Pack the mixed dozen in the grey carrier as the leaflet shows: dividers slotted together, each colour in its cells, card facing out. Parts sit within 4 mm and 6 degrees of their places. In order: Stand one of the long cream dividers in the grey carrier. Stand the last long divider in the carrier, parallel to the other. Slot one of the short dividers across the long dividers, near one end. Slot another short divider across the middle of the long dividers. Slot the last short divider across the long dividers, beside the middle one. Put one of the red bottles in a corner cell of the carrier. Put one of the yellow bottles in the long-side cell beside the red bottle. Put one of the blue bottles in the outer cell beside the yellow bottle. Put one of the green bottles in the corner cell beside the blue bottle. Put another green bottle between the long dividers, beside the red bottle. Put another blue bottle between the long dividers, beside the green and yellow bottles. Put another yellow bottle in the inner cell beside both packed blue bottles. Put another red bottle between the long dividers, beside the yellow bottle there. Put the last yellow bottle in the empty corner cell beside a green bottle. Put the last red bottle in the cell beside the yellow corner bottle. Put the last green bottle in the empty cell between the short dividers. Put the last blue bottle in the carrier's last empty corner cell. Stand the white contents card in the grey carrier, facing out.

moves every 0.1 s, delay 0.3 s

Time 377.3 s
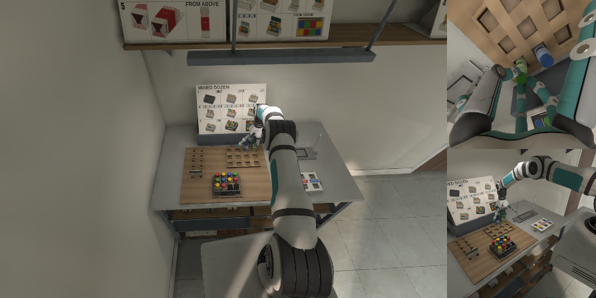C550 R551717445500600500495500600018t500484647i613464629m510514647r489515647l387464629e546606353

R478485457t500506497i494502505m497494497r503496498l506502505
R475485454t500507496i494502505r503495497l506502505
R474486453i494502504m496493496r504494497l506502504
R474487452t500508495i494502504m495492495r504494496l506502504
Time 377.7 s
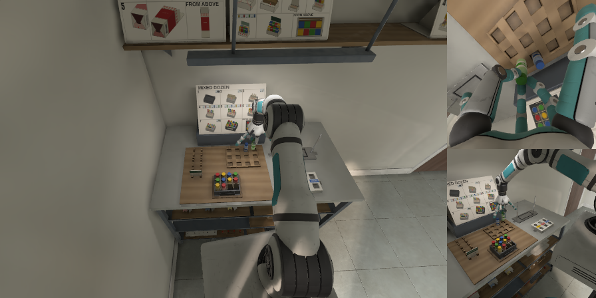C550 R545706433500600501495499600017t500486647i606466635m509514647r489515646l394466635e543584346

R474489451i493502504l506502504
R474491451i493502504m495493496l507502504
R475492451t500507497i493502504m496494497r503496498
R475493451t500508496i494502503m496493496r504495497
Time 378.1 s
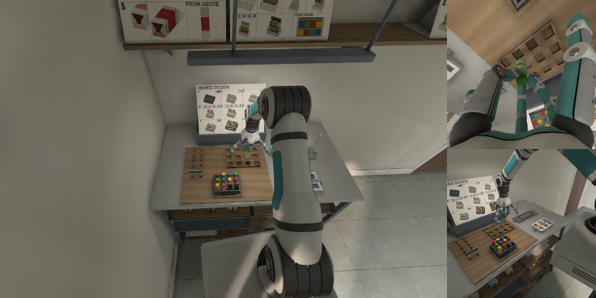C550 R533701413500600501495499600016t500485646i599468640m509513646r490515646l401468640e537567336

R474496451t500506497m497495497r503497498l503501501
R474499452r503496498l503501501
R477505456l503501501
R481514463t500507497m496494497
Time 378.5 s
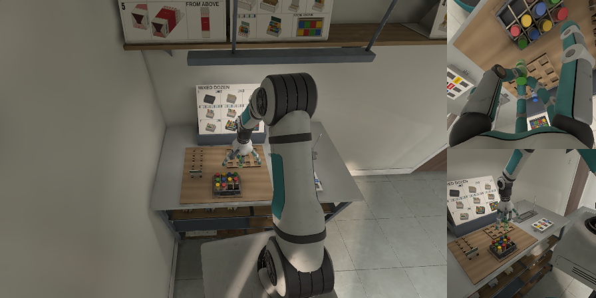C550 R521698391501600501495499600017t500485646i591470644m509513647r490515646l407470644e531556325

R487519474t500506497m497495497
R494519486l499500500
R498513494i501500500
hold
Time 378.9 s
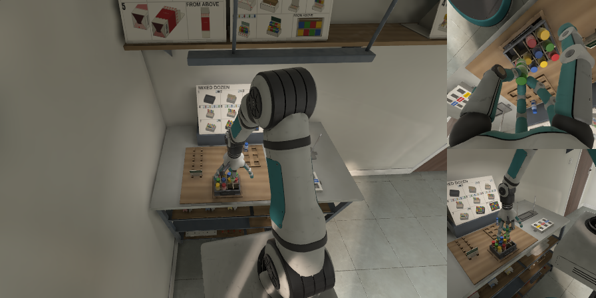C550 R512702374501600501495499600017t500485647i590471645m510513647r490515646l410471645e526554322

hold
R501498499500500501500
hold
R501501499
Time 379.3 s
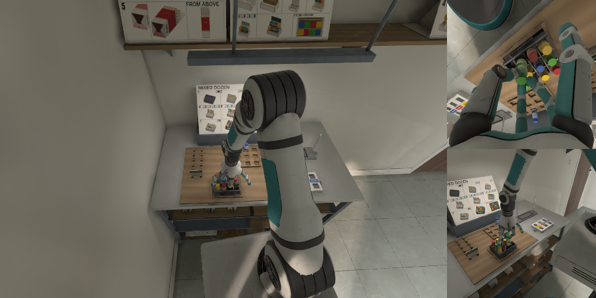C550 R510707371500600500495500600017t500485647i591471645m510513647r490515646l409471645e525555323

R501506499501500499500
R500512499
R500519499
R501523499
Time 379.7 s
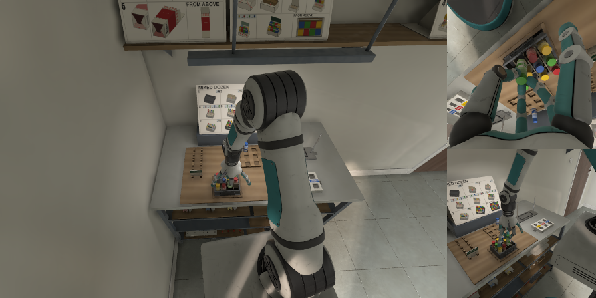C550 R510708371500600500495500600017t500485647i591471645m510513647r490515646l409471645e524556324

R502521499
R501517499t500504498m498496498r502497498
R501510499t500501500m499499500r501499500
R501505499t500499500m500501500r500501500
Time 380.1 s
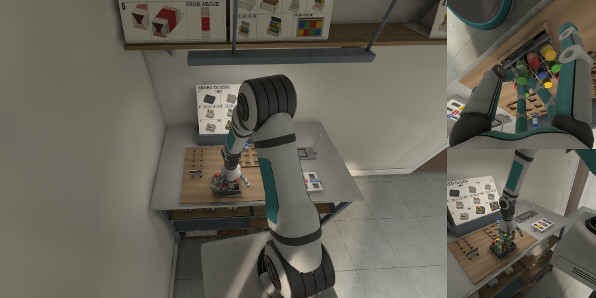C550 R510716371501600501495499600017t500485647i591471645m510513647r490515646l409471645e523562330

Rm500501500r499501500
Rt500499499m501501499
Rr499501500
Rt500497500m502503500r498503500
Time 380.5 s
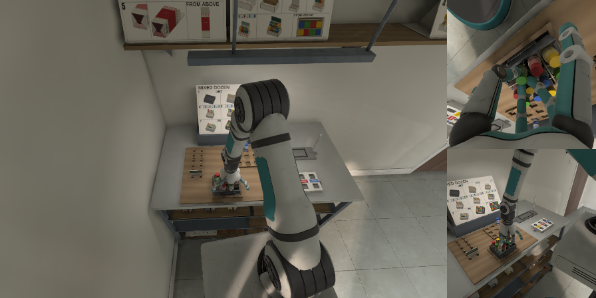C550 R510721371501600501495499600019t500484647i591471645m510514647r489516646l409471645e522565332

Rt500497500
R501496499t500496500i509497495r499502500l491497495
R501489500i510497494r500499500l490497494
R503481503t500497500i512496492m501501500r499500500l487496492
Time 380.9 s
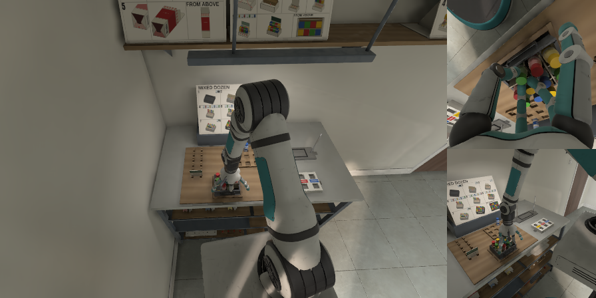C550 R510721371501600501495499600023t500482647i591471645m511516646r488517646l409471645e522565332

R506477512t500496500i511496492m502503500r498502500l488496491
R510479524i511496492l489496492
R515485539i508497493l492497493
R520491548i505499496m501501500
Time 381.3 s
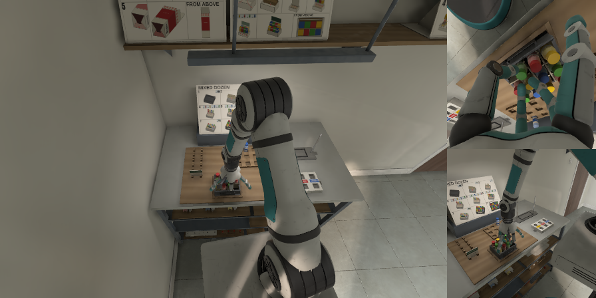C550 R511715372501600501495499600028t500478647i602467638m513518647r487518646l398467638e524560328

R521494551i503499497
R521495551i503499497l498499499
R520497550i503499497
R520499551500500500500i503499497
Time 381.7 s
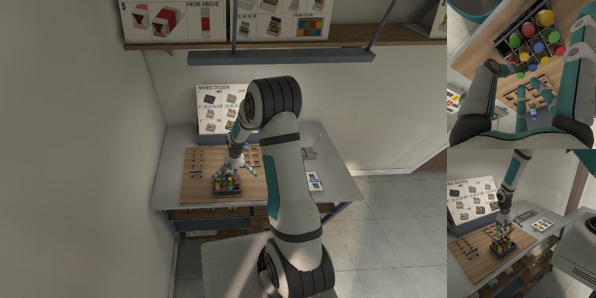C550 R517710391501600500495500600034t500475647i610464632m514520647r485520646l389464630e529565333

R521501551
R521502551l499500499
R520503551
R519505549
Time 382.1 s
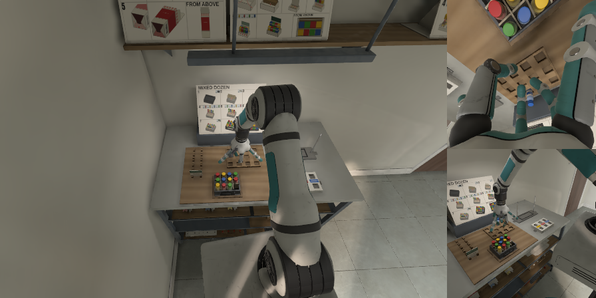C550 R526709414500600500495500600034t500475647i611464631m515520647r485520646l388463630e534577342

R517508543
R515511536
R509513523
R505514511
